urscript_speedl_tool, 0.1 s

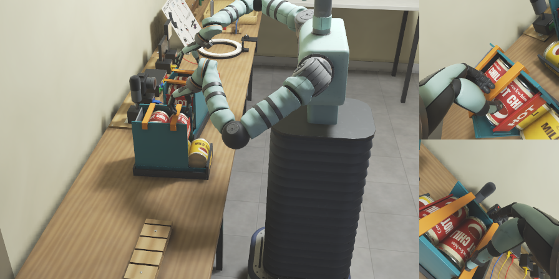R -93 907 2033, 0 100 0, -99 0 15, 81, tips 13 -10 103, 18 89 104, 3 90 105. L -114 930 1687, -2 100 1, 99 2 -10, 26, tips 13 -20 104, 18 -59 106, 4 -59 105. Base. Camera 1177, 0 53 85, 100 1 0

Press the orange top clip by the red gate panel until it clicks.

speedl(in_tool([0.000, 0.000, 0.000, 0.00, 0.00, 0.00]), a=5) # right
rq_move(0) # right
set_thumb([0.000, 0.000, 0.000]) # right
set_index([0.000, 0.000, 0.000]) # right
set_middle([0.000, 0.000, 0.000]) # right
speedl(in_tool([0.000, 0.000, 0.000, 0.00, 0.00, 0.00]), a=5) # left
rq_move(170) # left
set_thumb([0.000, 0.000, 0.000]) # left
set_index([0.000, 0.000, 0.000]) # left
set_middle([0.000, 0.000, 0.000]) # left
set_base([0.000, 0.000, 0.00])
